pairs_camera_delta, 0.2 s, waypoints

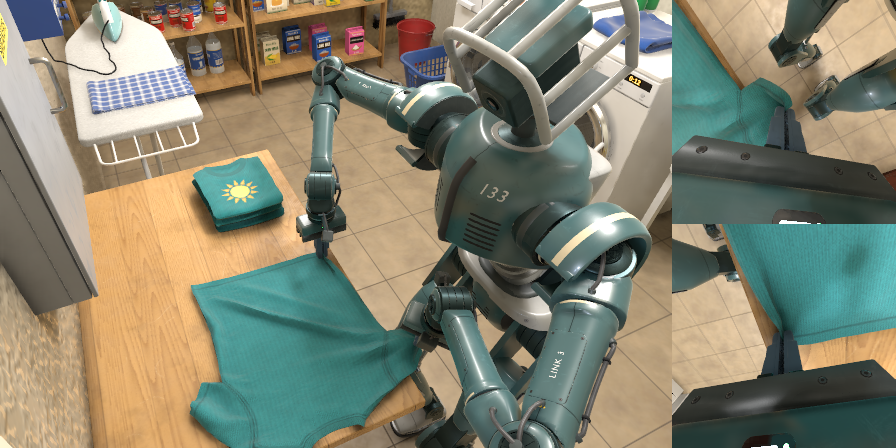R -35 70 1275, -1 74 67, -91 27 -31, 3. L 175 241 1055, -10 50 86, 91 40 -12, 2. Base. Camera 928, 0 -74 -68

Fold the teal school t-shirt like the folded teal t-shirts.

R: position x=-5 y=-5 z=+5 rotation rx=+0.3 ry=+0.6 rz=-0.5 grip=-2 | L: position x=+1 y=+2 z=+1 grip=-1
